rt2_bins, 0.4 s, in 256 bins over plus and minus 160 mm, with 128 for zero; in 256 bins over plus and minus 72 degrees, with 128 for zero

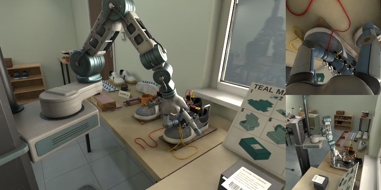R 396 -344 68, 29 -20 -93, 89 -30 34, 0, tips 0 -10 127, 110 0 149, 0 9 126, -109 0 150. Base. Camera -229 -583 456, 77 54 -35, 58 -82 0

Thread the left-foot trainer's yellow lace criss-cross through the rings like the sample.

0 128 128 128 128 128 128 229 128 126 128 133 128 123 128 132 129 122 128 123 128 128 128
